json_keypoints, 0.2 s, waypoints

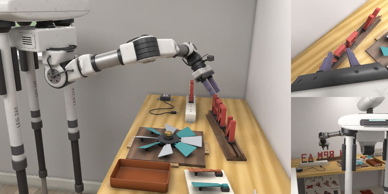R 734 452 160, 64 -7 -77, -12 -99 -1, 44. Base. Camera 1094 -793 535, -48 82 -31, 86 51 1
{"arm": {"points": [657.4, 460.9, 252.1, 737.9, 484.1, 160.5, 730.5, 420.8, 160.1]}, "base": [0.0, 0.0, 0.000]}

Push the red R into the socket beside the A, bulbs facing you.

{"arm": {"points": [684.8, 459.3, 249.1, 768.6, 457.9, 157.5, 743.0, 399.6, 157.1]}}
